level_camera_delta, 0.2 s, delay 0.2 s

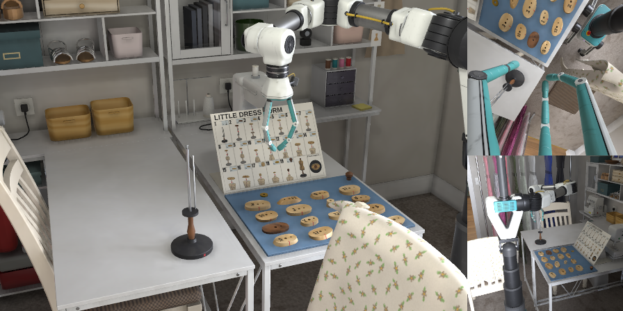R 111 591 1455, 0 100 0, 33 0 -94, 45, tips 0 -69 200, 8 5 200, -8 5 200. Base. Camera 1698, -1 39 92, 100 1 0

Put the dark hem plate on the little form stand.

R509639542500500500500t500500500i501500500m500500500 B500500500
